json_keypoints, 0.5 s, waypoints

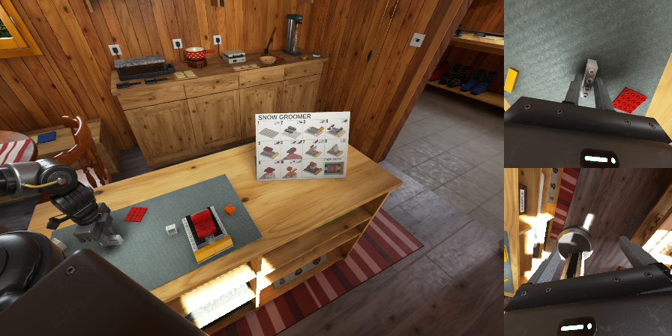R 460 -305 381, 0 0 -100, 0 -100 0, 110. L 216 639 47, 0 0 -100, 80 60 0, 24. Base. Head 28 42. Camera 124 39 690, 66 35 -67, 47 -88 0
{"right": {"points": [459.8, -305.4, 500.6, 459.7, -240.4, 380.6, 459.7, -370.4, 380.6]}, "left": {"points": [216.1, 638.8, 167.2, 233.5, 652.1, 47.1, 198.1, 625.6, 47.2]}, "base": [0.0, 0.0, 0.000], "head": [0.488, 0.732]}

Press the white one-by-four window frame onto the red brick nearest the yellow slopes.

{"right": {"points": [459.8, -305.7, 500.7, 459.7, -240.7, 380.7, 459.7, -370.7, 380.7]}, "left": {"points": [216.3, 638.3, 155.2, 233.9, 651.7, 35.2, 198.5, 625.2, 35.2]}, "base": [0.2, 0.0, 0.000], "head": [0.486, 0.732]}
